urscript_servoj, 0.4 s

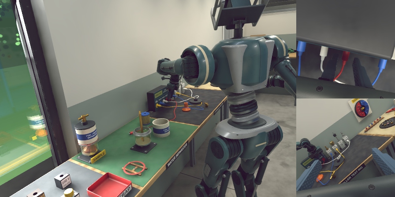R joints -50 -1 46 139 110 -46 126, 279 -341 188, 96 26 -7, 22 -91 -34, 110. L joints 83 4 -107 48 -102 71 -94, 629 82 59, 25 19 -95, 58 -81 -1, 32. Torso joints 464. Base. Camera -787 742 567, 90 -31 -31, -35 -93 -10
servoj([-0.8675, -0.0094, 0.8097, 2.4304, 1.9144, -0.7976, 2.1919]) # right
rq_move(0) # right
servoj([1.4539, 0.0620, -1.8713, 0.8380, -1.7875, 1.2321, -1.6381]) # left
rq_move(180) # left
set_torso([0.464])
set_base([0.000, 0.000, 0.0000])

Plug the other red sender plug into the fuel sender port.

servoj([1.5663, 0.1186, -1.8459, 1.0571, -1.7658, 1.3403, -1.5196]) # left
set_base([0.000, 0.000, 0.0002])
